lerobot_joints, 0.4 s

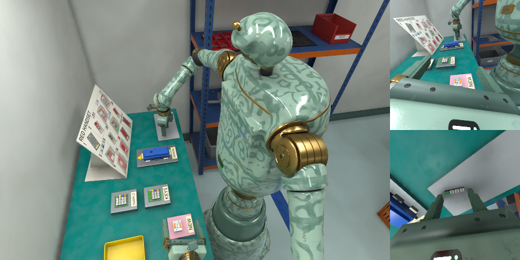R joints 19 75 -53 105 81 -71 -107, 309 -434 834, 0 -1 -100, -38 -93 1, 58. L joints 9 49 -31 91 -69 79 -148, 345 179 944, -1 -99 -16, -93 7 -36, 110. Torso joints 415. Base. Camera 411 575 1748, -19 -71 -67, -97 25 2
{"right_j1.pos": 18.7, "right_j2.pos": 74.7, "right_j3.pos": -52.8, "right_j4.pos": 104.9, "right_j5.pos": 81.5, "right_j6.pos": -70.7, "right_j7.pos": -106.5, "right_grip.pos": 53, "left_j1.pos": 9.0, "left_j2.pos": 48.7, "left_j3.pos": -31.0, "left_j4.pos": 91.5, "left_j5.pos": -69.4, "left_j6.pos": 78.9, "left_j7.pos": -148.5, "left_grip.pos": 100, "t1.pos": 414.6, "forward.pos": 0.0, "left.pos": 0.0, "turn_left.pos": 0.0}

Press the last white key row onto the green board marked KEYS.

{"right_j1.pos": 18.4, "right_j2.pos": 73.6, "right_j3.pos": -53.1, "right_j4.pos": 103.6, "right_j5.pos": 80.4, "right_j6.pos": -69.9, "right_j7.pos": -107.1, "right_grip.pos": 53, "left_j1.pos": 9.0, "left_j2.pos": 48.7, "left_j3.pos": -31.0, "left_j4.pos": 91.5, "left_j5.pos": -69.4, "left_j6.pos": 78.9, "left_j7.pos": -148.5, "left_grip.pos": 100, "t1.pos": 414.6, "forward.pos": 0.0, "left.pos": 0.0, "turn_left.pos": 0.0}
